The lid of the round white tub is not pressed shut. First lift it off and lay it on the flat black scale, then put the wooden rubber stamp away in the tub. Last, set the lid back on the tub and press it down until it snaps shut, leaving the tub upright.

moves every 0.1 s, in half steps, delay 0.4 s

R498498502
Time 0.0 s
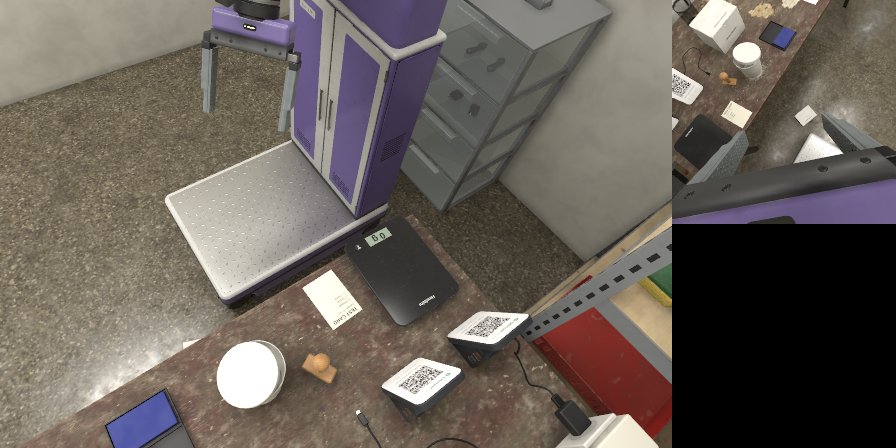C559 R476624371487589456402496522110e494604475

hold
R500502488500498498500
R501510470500494498500
R502522448500490496500
R503532426498484494500e517510435
R502536412498482492500e517514419
R500538408498480490500e514512411
R502538406498480490500e510510409
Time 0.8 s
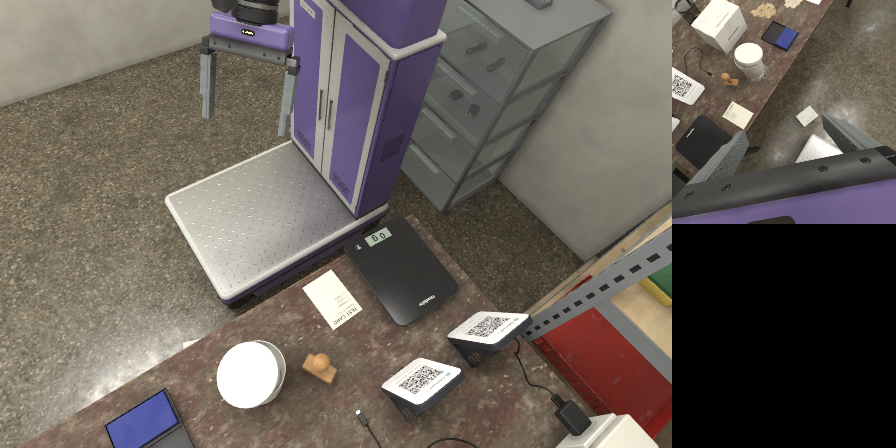C559 R476625368488589456402497520110e495603472

R502538404498480492500e506512406
R502538404498480492500e500512404
R500540406498480490500e494512404
R500540408498480490500e490508406
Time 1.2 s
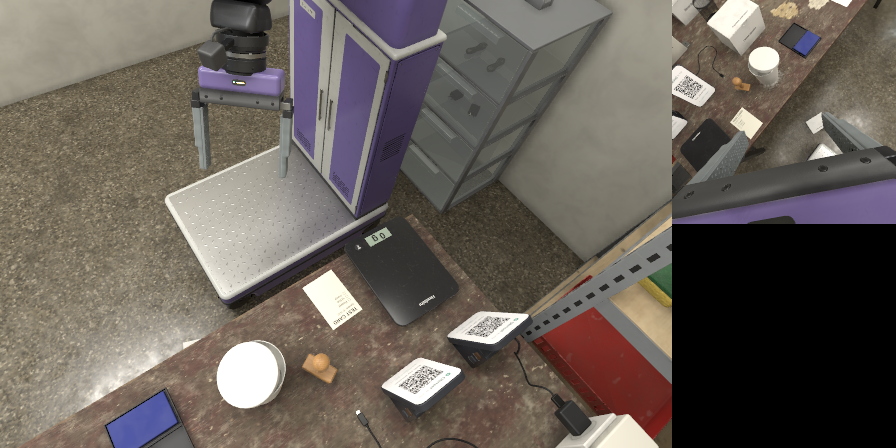C559 R476633349499589455400502507110e499605455

R502542408498480490500e484510407
R502544408500480492500e478512407
R502546410500482492500e472510409
R502548412500482490500e466510411
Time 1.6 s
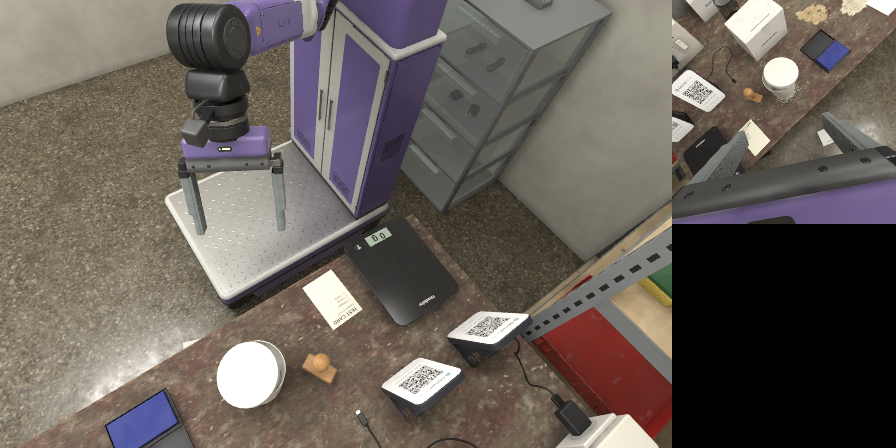C559 R477642328511589455401508492110e499608434

R502550414500482490500
R501550418500482492500
R501546422498482492500
R501538436498486494500
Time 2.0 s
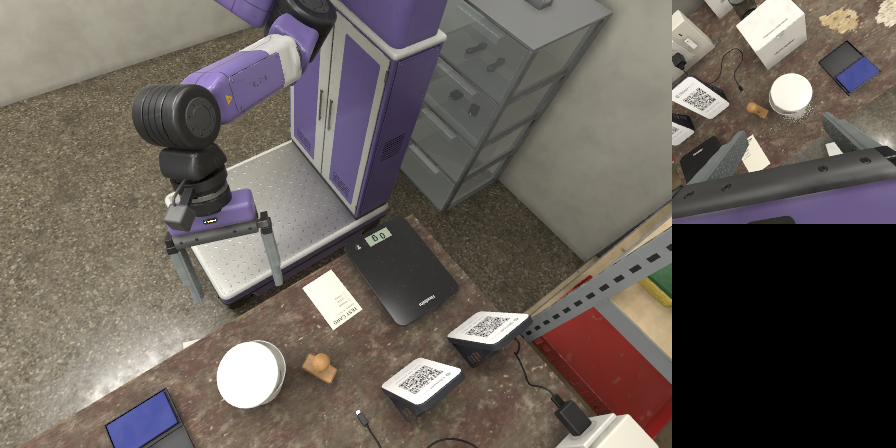C559 R477652307523588458403514478110e494609413

R500528454500490496500
R501514474
R500502492498498498500
hold
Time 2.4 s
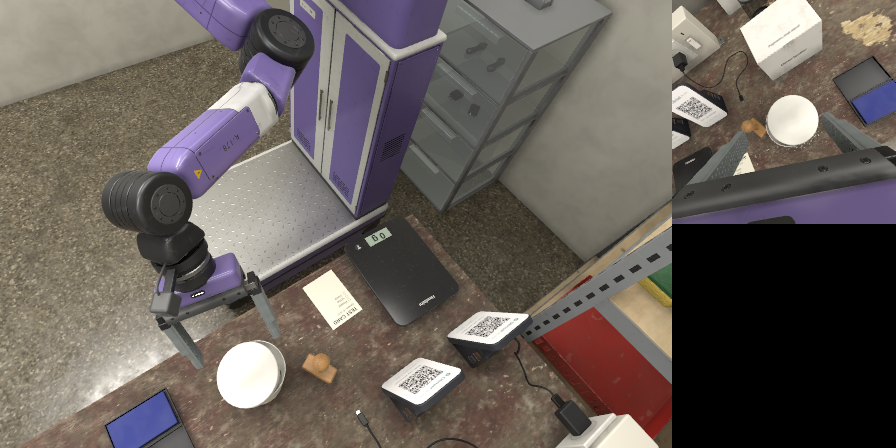C559 R477664289534586462409520465110e485610394

R500498502
hold
R502510502e494512502
R506530506e492522506
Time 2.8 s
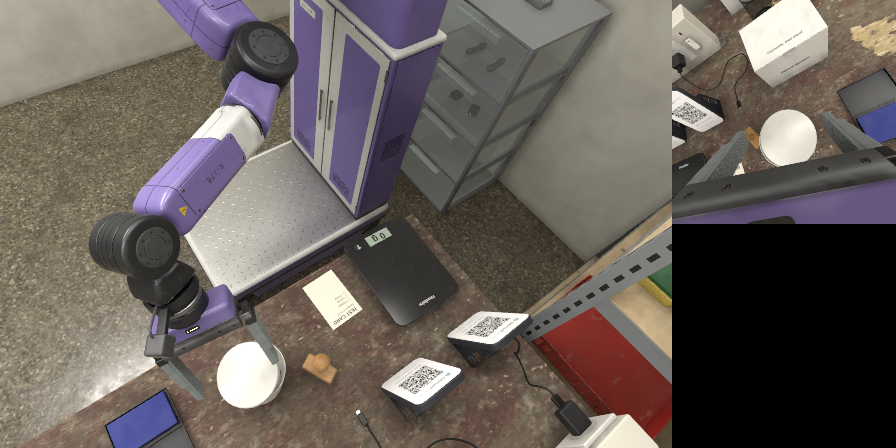C559 R477668282537585464411522461110e480610387

R508544506e494522508
R510546506e494522508
R508540508
R506528506
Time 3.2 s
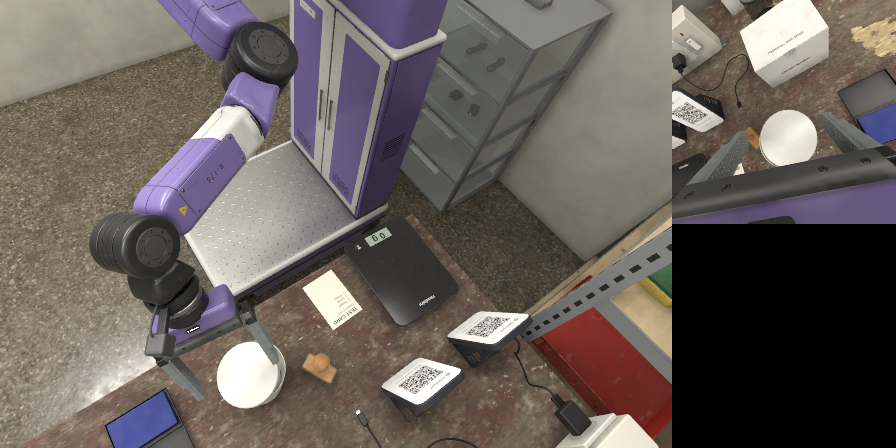C559 R478669282537585463411522461110e480611387

R504516504
hold
hold
R498496502500500500496
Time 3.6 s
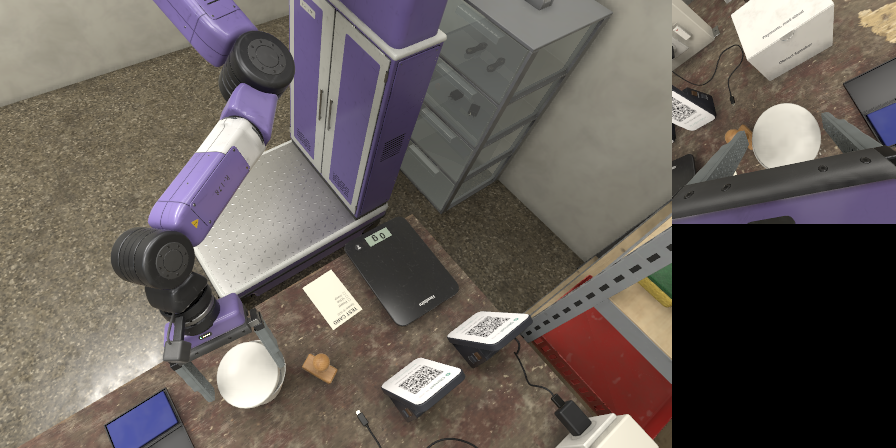C559 R480679283537585463411522461110e478616389

hold
hold
R500496502500500500496
hold
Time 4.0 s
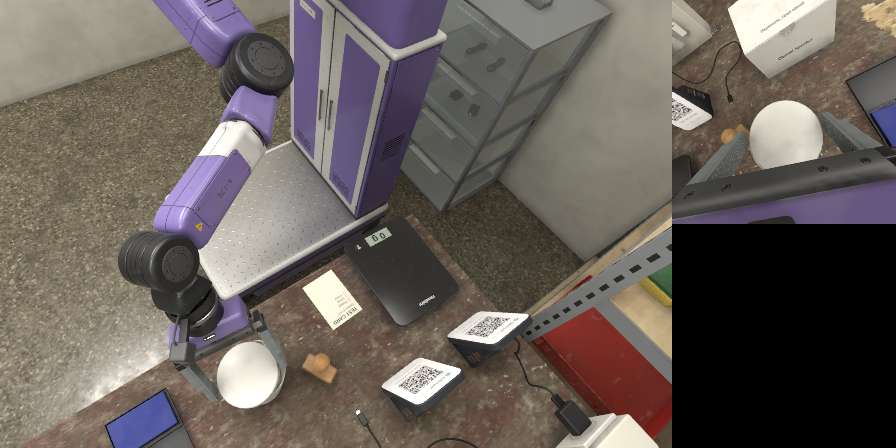C559 R480682283537585463411522461110e478617390

R500498502500500500496
hold
hold
R498492502
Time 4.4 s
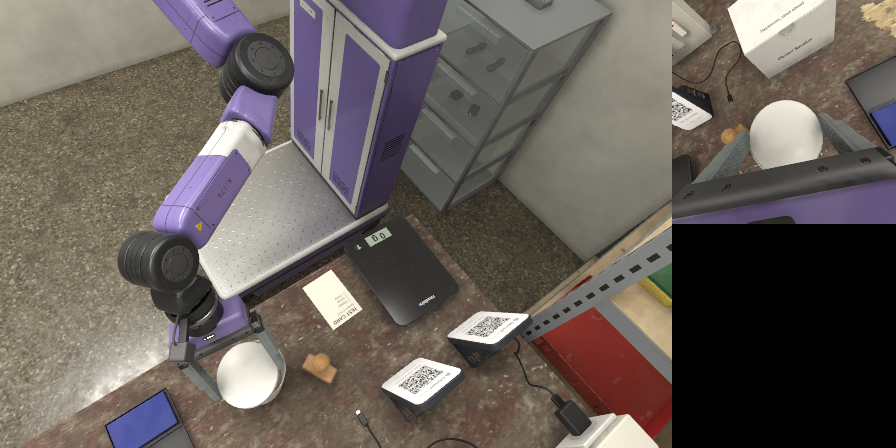C559 R480682283537585464411522461102e478617390

R496476500
R500458502
R515446513498496502500
R535444529496492502500e525488527
R558464544496488504500e528502545
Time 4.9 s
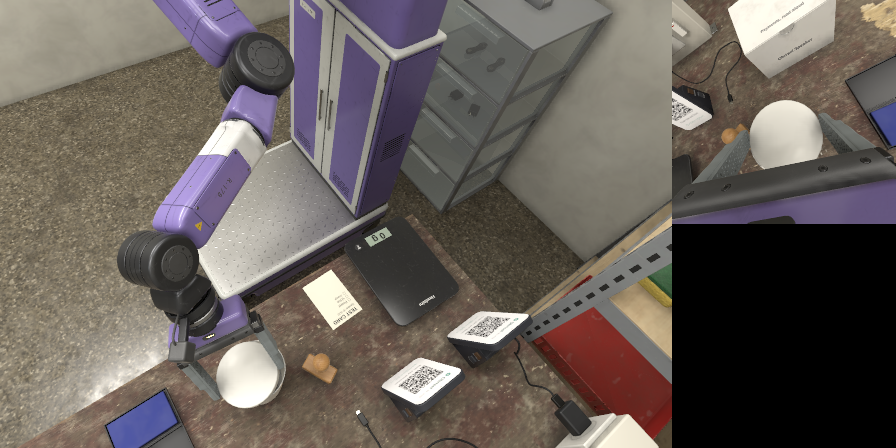C559 R480681283537585464411522461102e478616390

R574490557496484504500e528510559
R583502563494482504500e527512565
R583504563494484504500e523514565
R583508563496484504500
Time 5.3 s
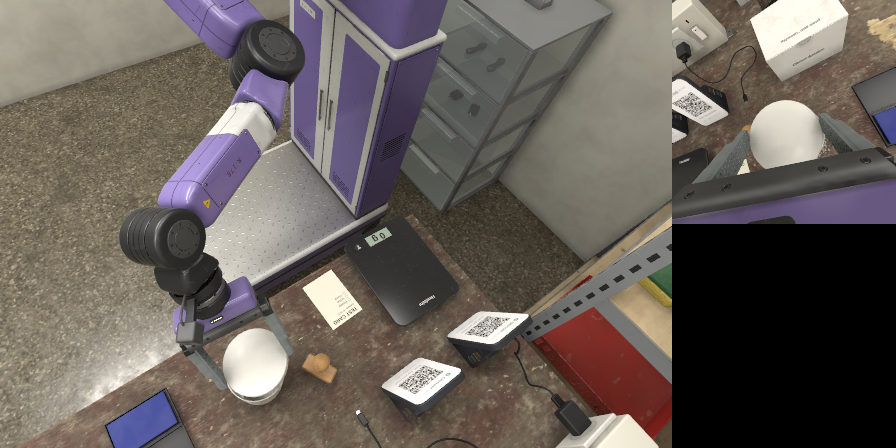C559 R485670287538585463412520457102e482613393

R583512563496482504500
R581514563494482504500
R581518563494484502500e506518558
R581520561494484502500e502518552
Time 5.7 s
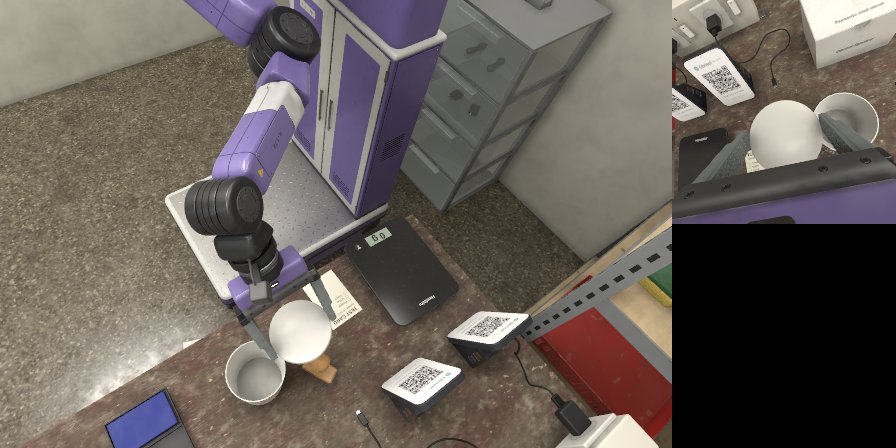C559 R504671300539585465418515445102e488616407

R579524561496484504500e502514546
R579526561496484504500e500512542
R579528559494484504500e498512538
R577530559494484504500e497512534
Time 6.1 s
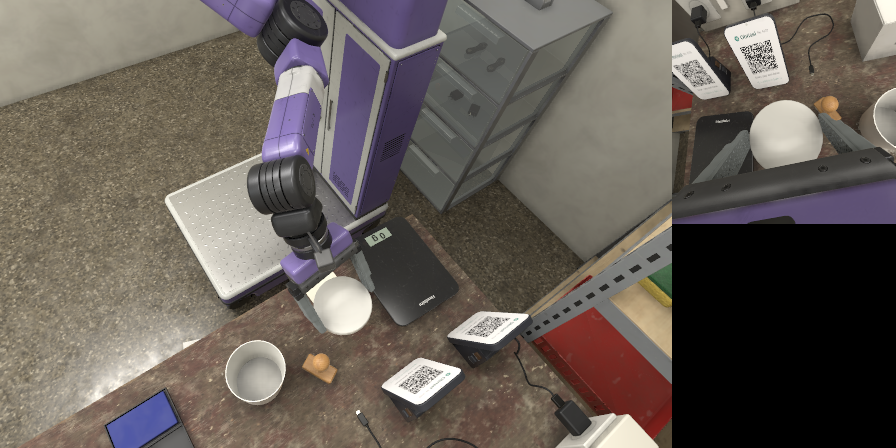C559 R522675313541585467425510434102e492618420

R575532559494484502500e497510530
R570532555496484502500e497508522
R564532549496486502500e497506514
R548526538496490502500e498506510
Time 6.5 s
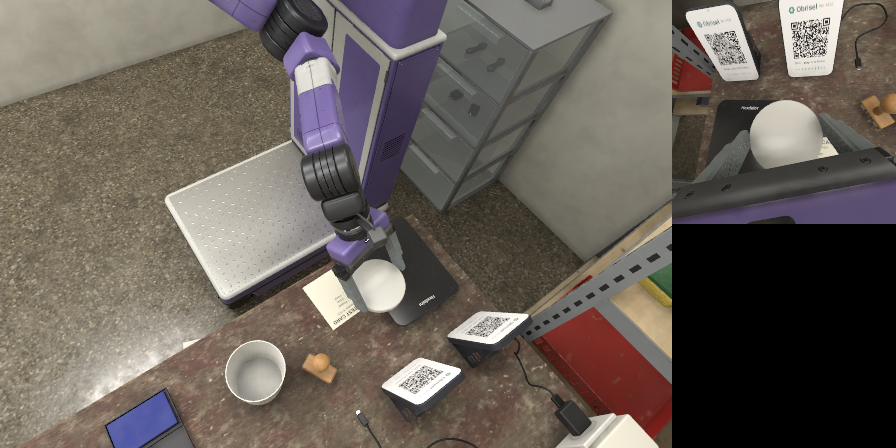C559 R540682326541586469434505425102e492621429

R531514527498494502500e498504506
R513506513e498502502
hold
hold
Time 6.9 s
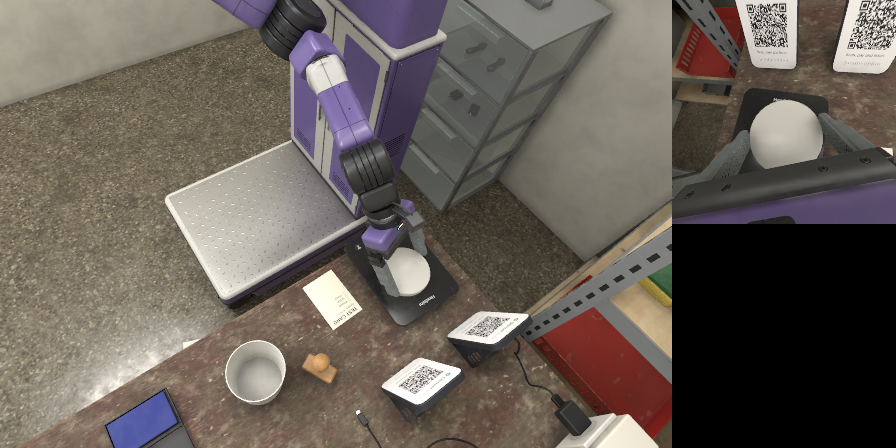C559 R555690337543586471442501418102e491623434

hold
hold
hold
R498494502
hold
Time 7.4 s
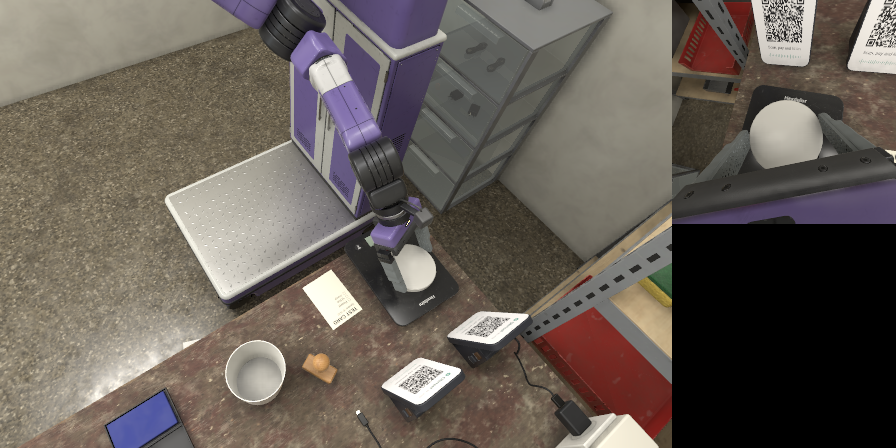C559 R558692340543586471444500417102e491623435

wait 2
R500508502
R500520500
R498526500498500498500
R500524500
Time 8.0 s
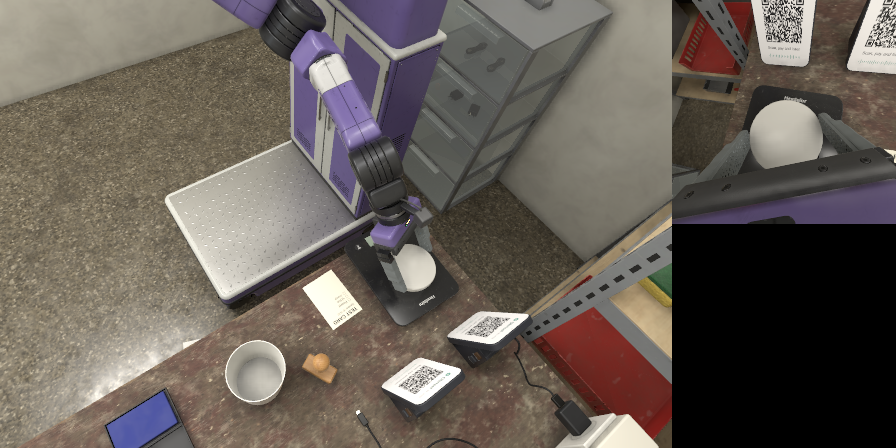C559 R558691340543586471444500417102e491623435

R500518502
R498512502
R498506502
R498500500500500500510
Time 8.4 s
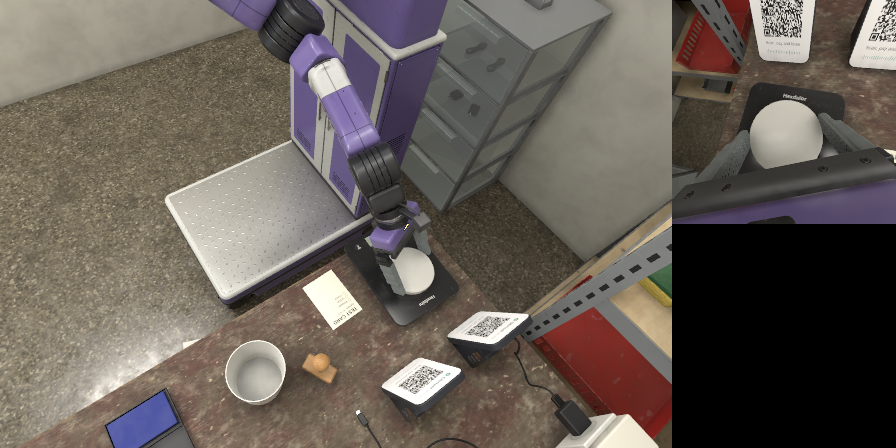C559 R558695339543586471444500417102e490625434

hold
hold
hold
R500494502
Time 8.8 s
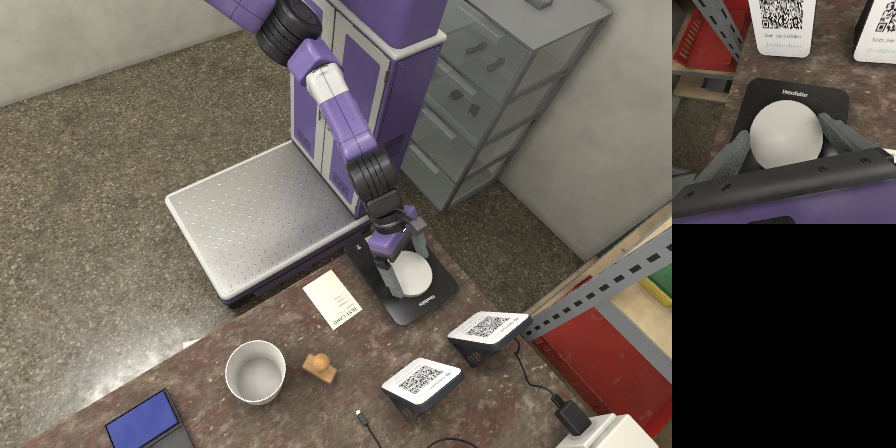C559 R558699339543585471444500417102e489626434

R500478502
R496460498500502500500
R477446481500510500500
R458442458500518500496e510484496
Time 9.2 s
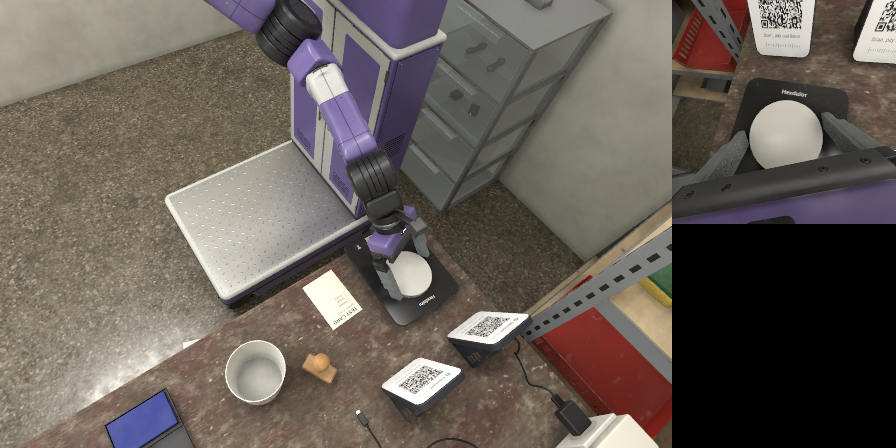C559 R558699339543585471444500417110e489626434

R442448442500524502500e507486484
R433456433502530502500e507484476
R431464429502532500496e507484472
R429472427500532500500e507484466
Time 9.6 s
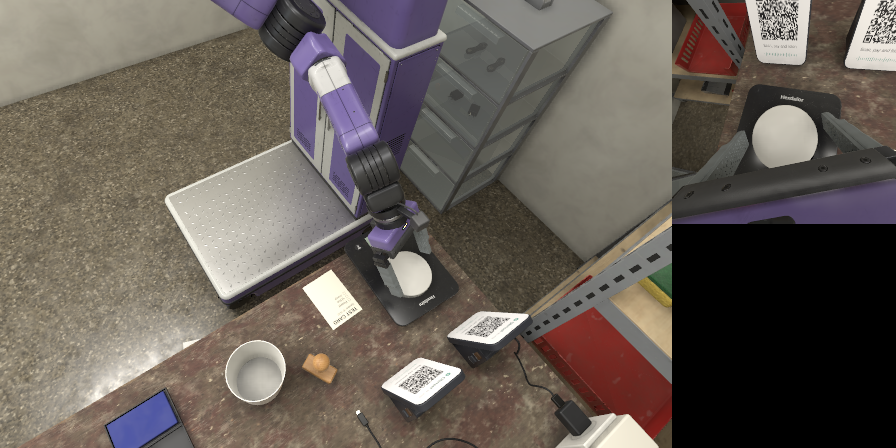C559 R556692337542585469441500419110e491623435

R427480427500532502496e502486462
R427484427500532502500e500488456
R425492427500532500496e496490452
R425496427500532500500e494490450
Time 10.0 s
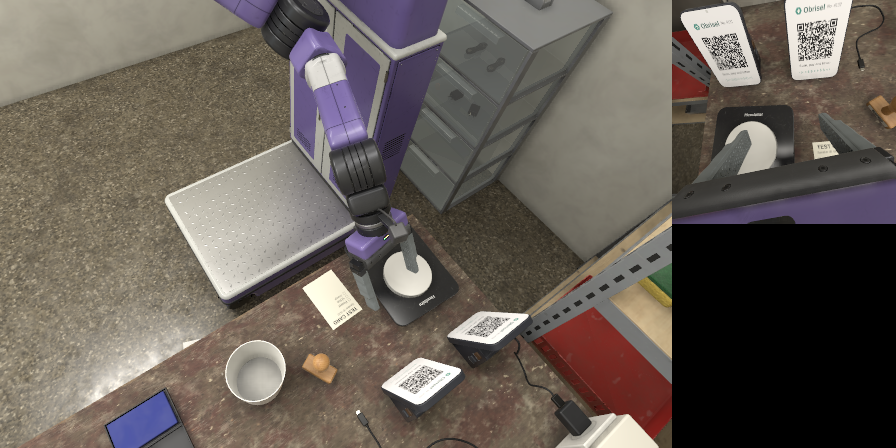C559 R542682323534586462425501434102e493620430

R429498429500530502496e490490450
R435500437500528502500e488492450
R450500452500522500496
R467500469500514500500
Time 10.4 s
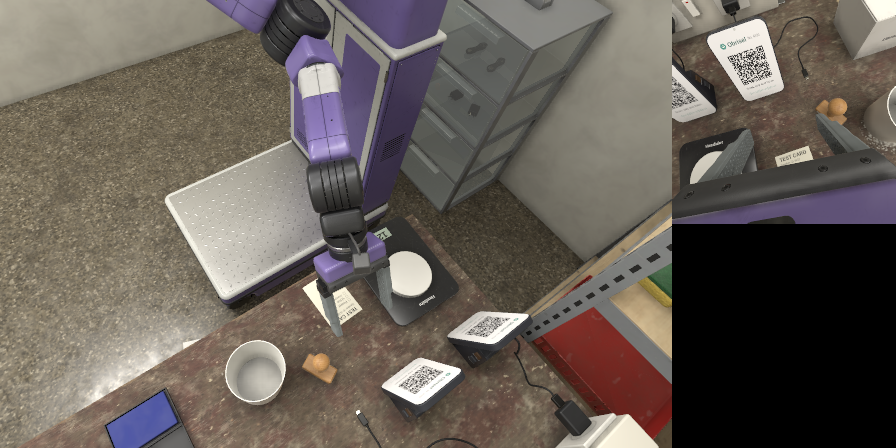C559 R526680307524586455411501454094e493617421

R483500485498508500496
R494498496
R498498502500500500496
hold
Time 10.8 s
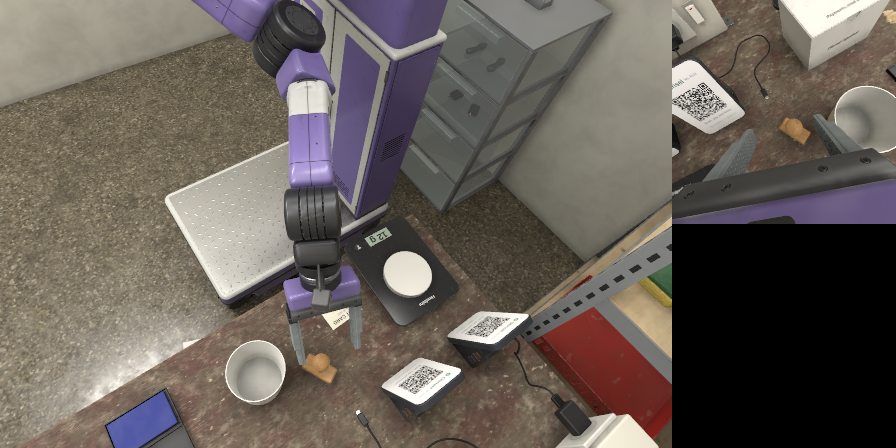C559 R512680293514587452404500473086e490615410

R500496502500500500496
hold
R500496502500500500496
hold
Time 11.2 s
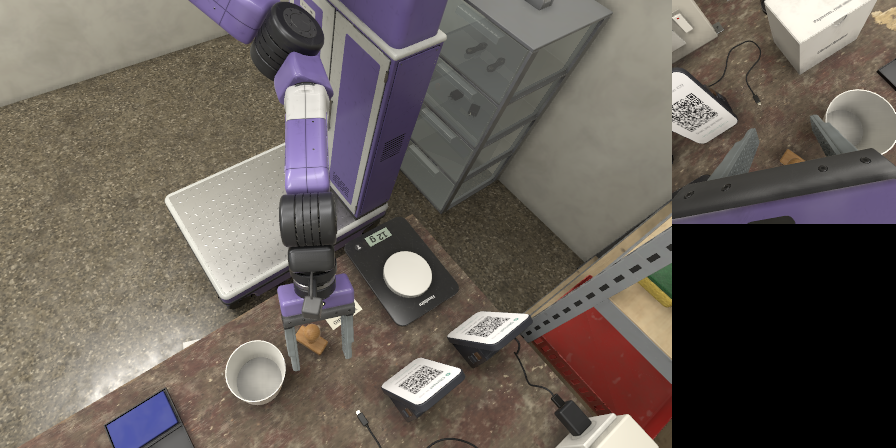C559 R510681291512586451403500476078e490614408

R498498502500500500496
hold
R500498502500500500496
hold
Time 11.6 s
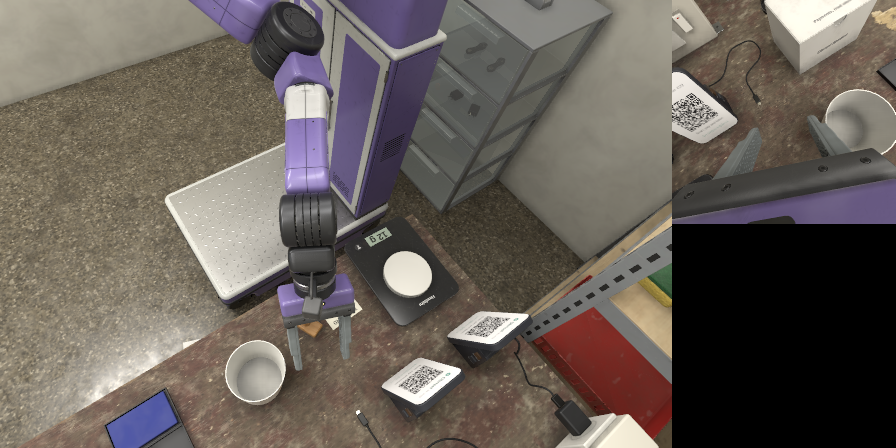C559 R510680291512587451403500476070e490614408

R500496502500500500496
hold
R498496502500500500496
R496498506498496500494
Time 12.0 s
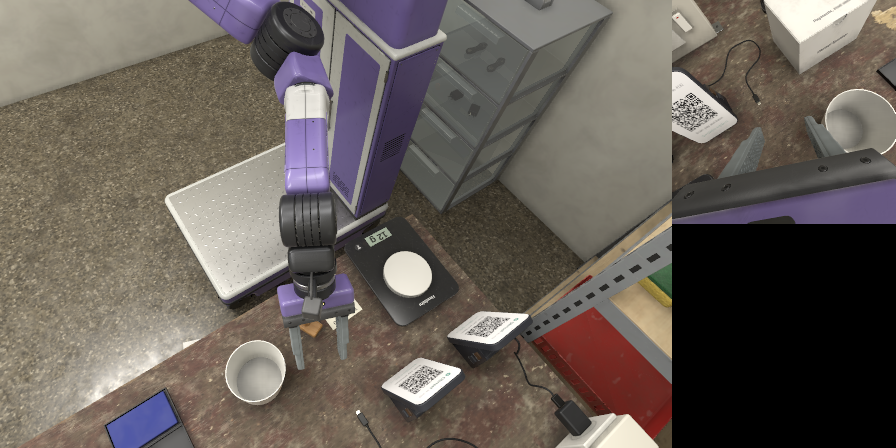C559 R510681291512587452403500476062e490614408

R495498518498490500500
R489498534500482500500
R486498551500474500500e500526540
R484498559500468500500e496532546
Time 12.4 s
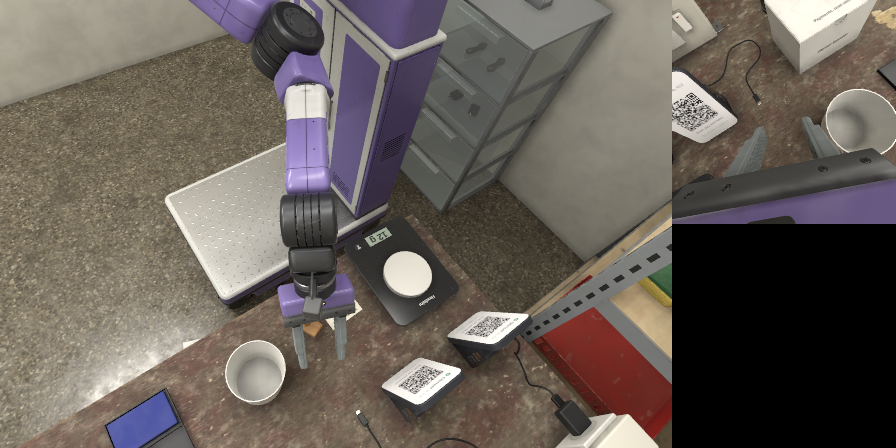C559 R510680291512587452403500476054e490614408

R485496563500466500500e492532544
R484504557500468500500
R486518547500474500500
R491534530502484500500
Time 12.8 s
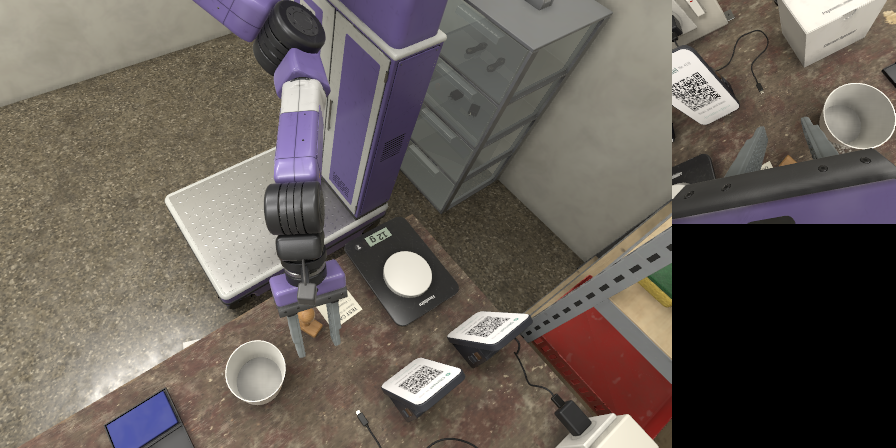C559 R508681298518586453407500464052e490618415

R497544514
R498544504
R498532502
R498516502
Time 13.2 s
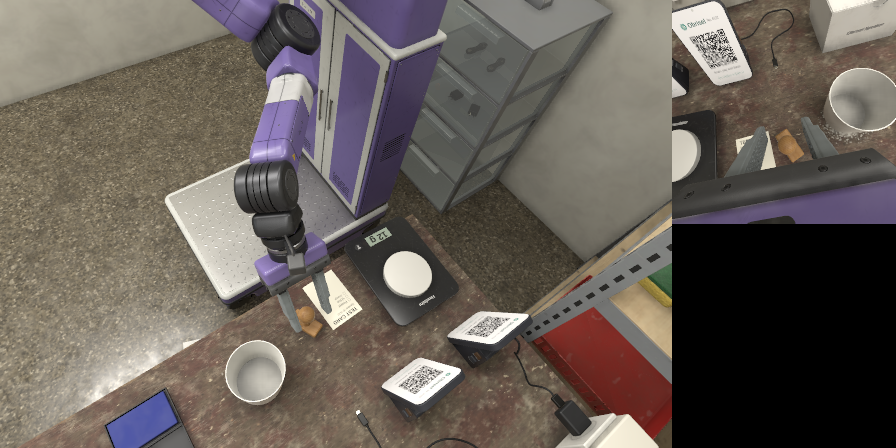C559 R505682310528586458418499443052e488625424

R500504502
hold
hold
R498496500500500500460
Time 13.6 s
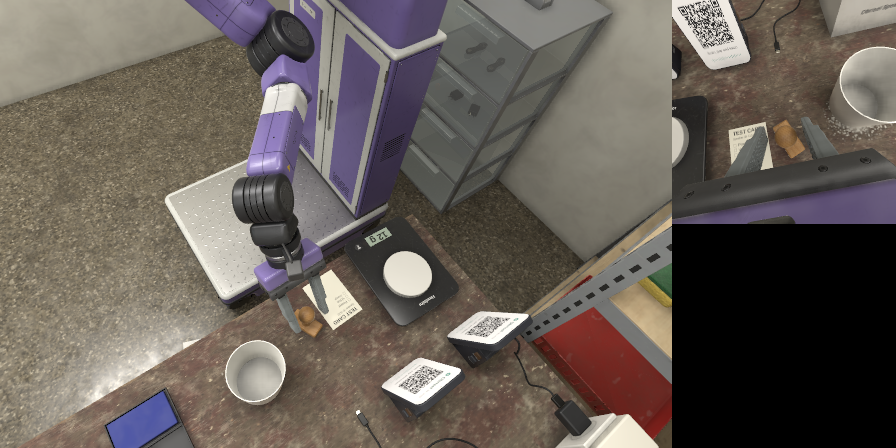C559 R505692311530587460419500441052e486629424

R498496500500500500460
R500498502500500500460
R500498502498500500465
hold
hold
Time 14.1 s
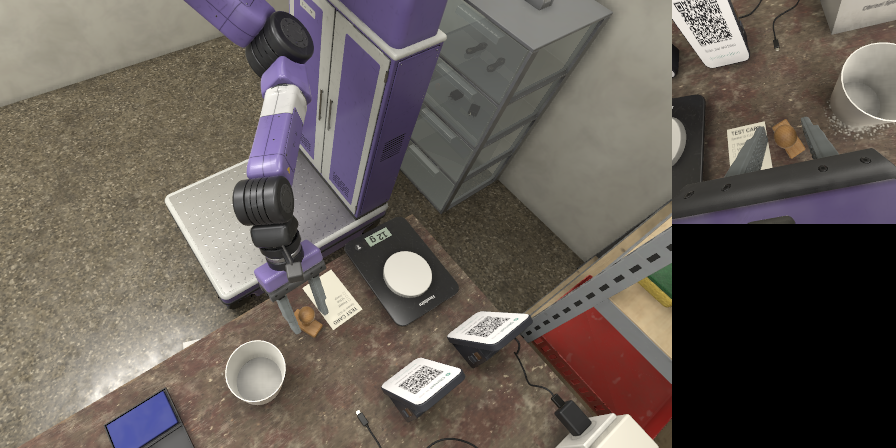C559 R505693311529587460419500441052e485629424

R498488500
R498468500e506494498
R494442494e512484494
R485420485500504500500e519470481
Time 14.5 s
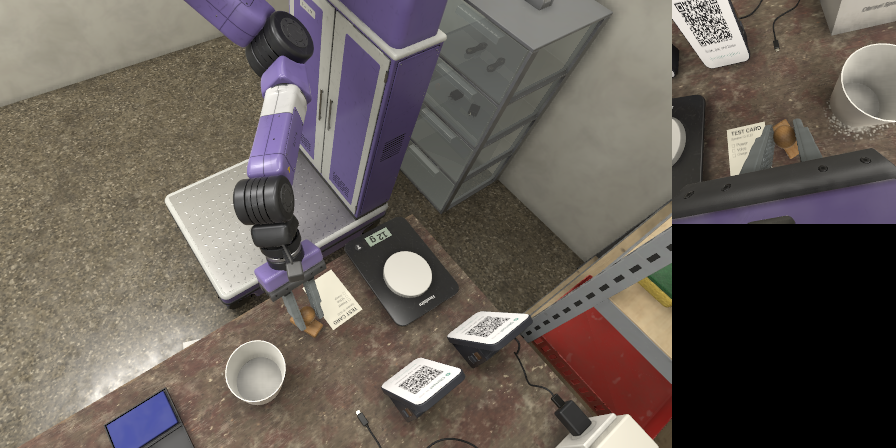C559 R505692311529586459419499441029e485629425

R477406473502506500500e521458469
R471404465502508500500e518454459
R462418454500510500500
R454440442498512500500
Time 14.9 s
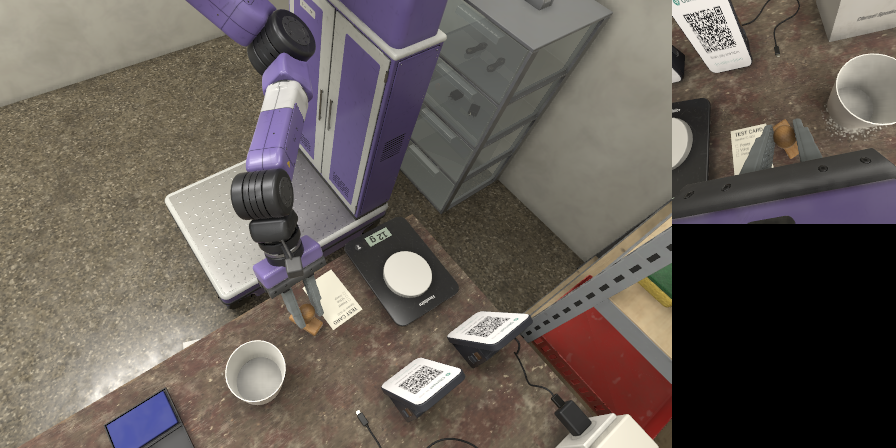C559 R504686311529586459419499441029e487627424

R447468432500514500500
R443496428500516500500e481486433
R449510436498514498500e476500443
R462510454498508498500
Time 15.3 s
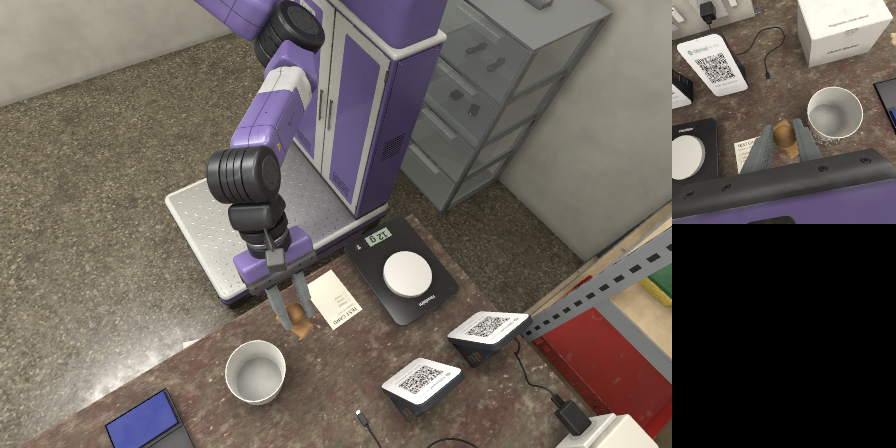C559 R498667303527587458416500446029e490618415

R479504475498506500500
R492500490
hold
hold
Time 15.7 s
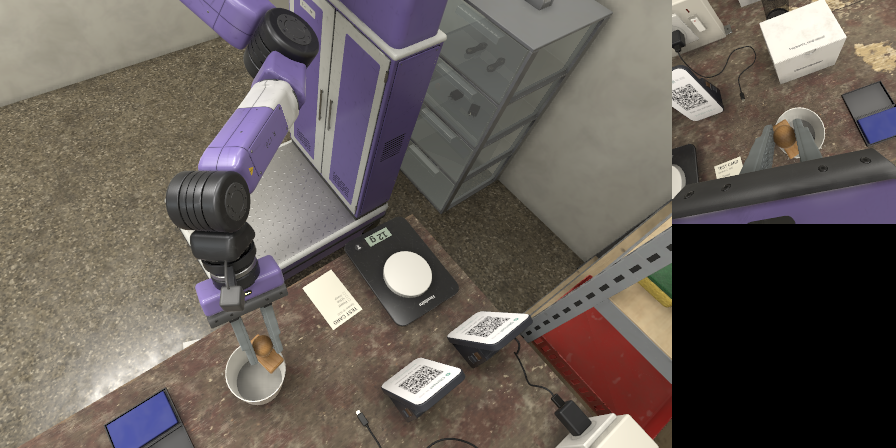C559 R487664289523587456411500455029e487614401

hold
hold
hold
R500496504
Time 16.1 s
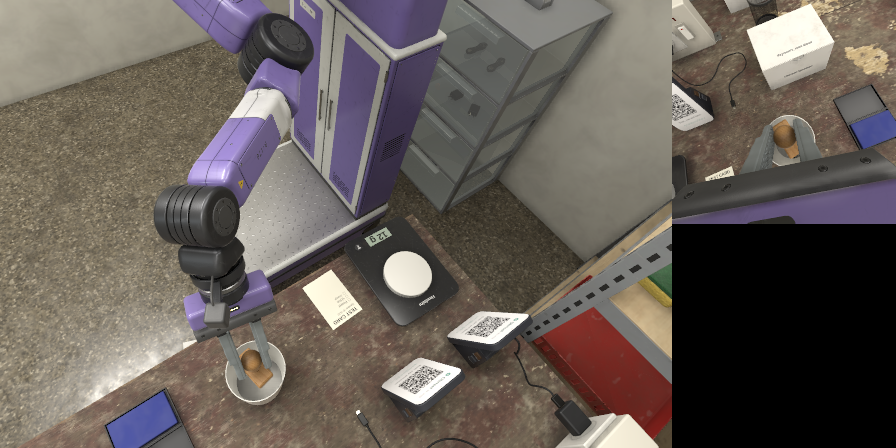C559 R484666284521586454409500458029e486614399

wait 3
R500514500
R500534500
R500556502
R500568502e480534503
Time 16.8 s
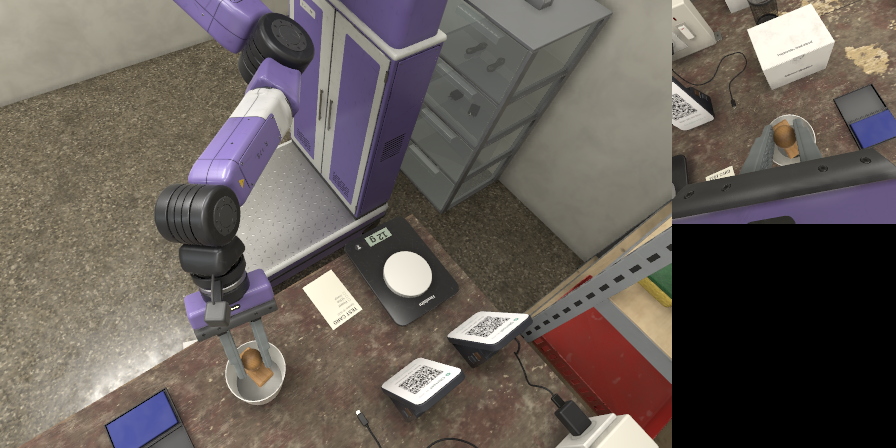C559 R484666284521586454409500458029e486614399

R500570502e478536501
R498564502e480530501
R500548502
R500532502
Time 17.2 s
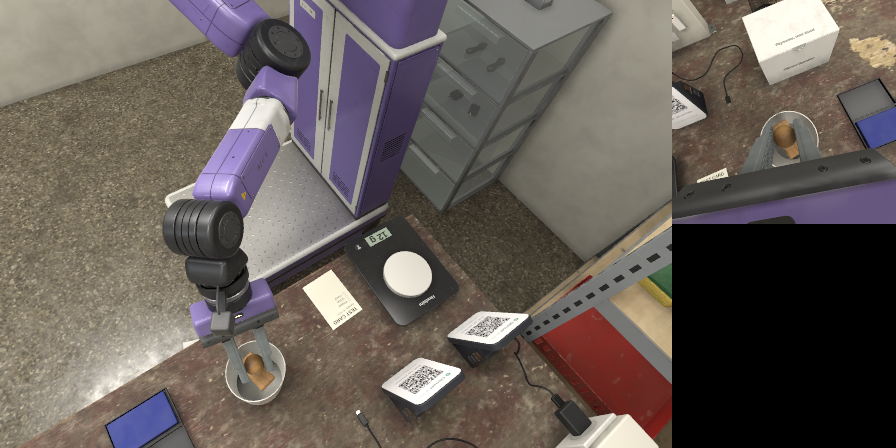C559 R484676284521586454409500458029e484616399

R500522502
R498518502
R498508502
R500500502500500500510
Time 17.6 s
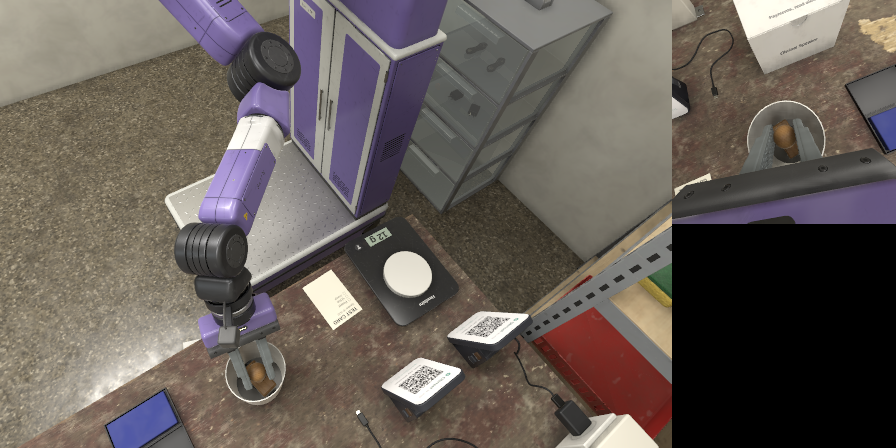C559 R484689284521586454409500458029e480623400

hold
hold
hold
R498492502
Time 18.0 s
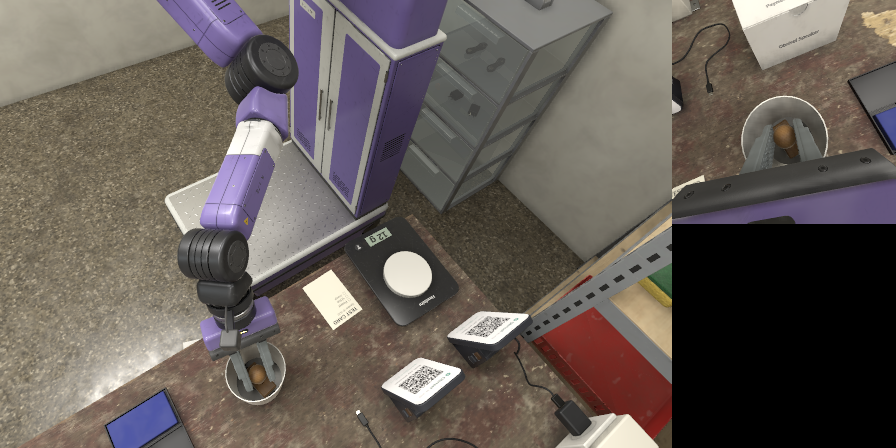C559 R484692284521586454409500458029e479624400

R498476502
R500456502
R502436502e516478497
R506424506500498500540e518476501
R531434525500492500540e523480517
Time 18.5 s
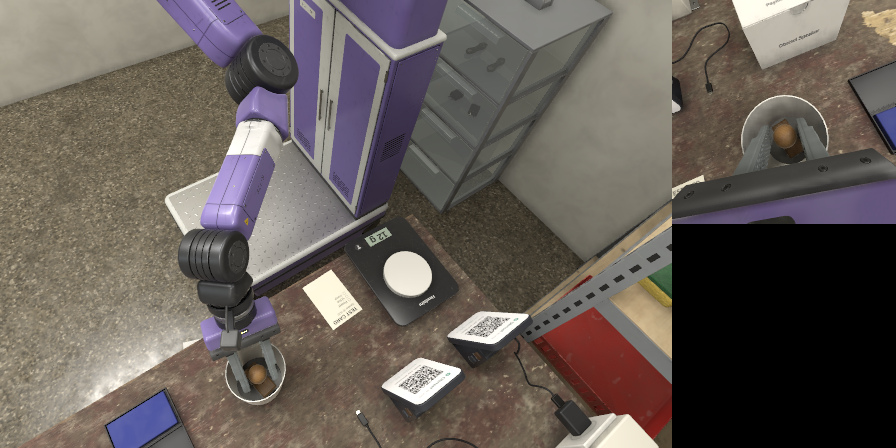C559 R484692284521586454409500458039e479624400

R558454548500486500540e528488537
R577472559500484500540e526494551
R581486563500484500523e522500553
R583496565500484500500e518504553
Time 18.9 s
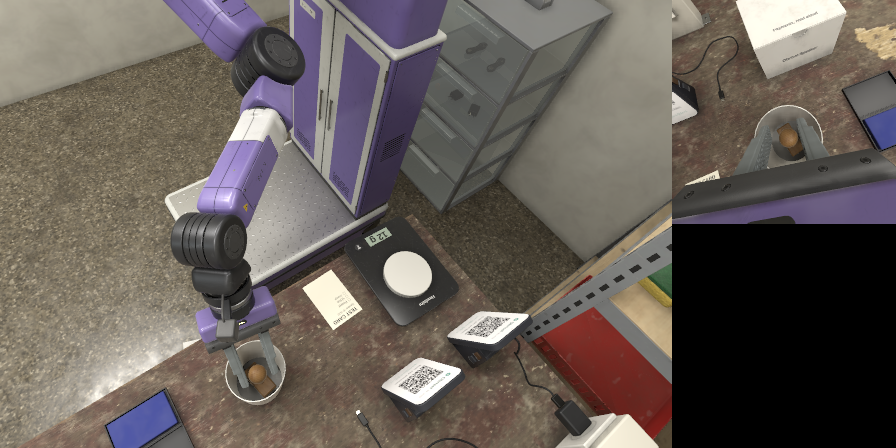C559 R485680284522586454410500457047e483620400

R583504565500482500500e514506553
R583508565500482498500e510506550
R581512565500482498500e508508548
R581514565500482500500e506508544
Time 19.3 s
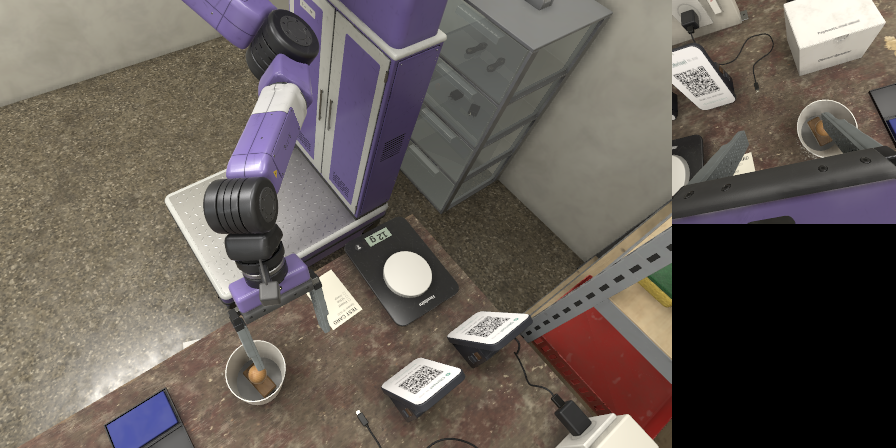C559 R500673296527586457415500447110e488618410

R583518565500484500500e504508542
R581522563500484498500e502506538
R579524563500482498500e499506534
R579526561498482500500e499506530
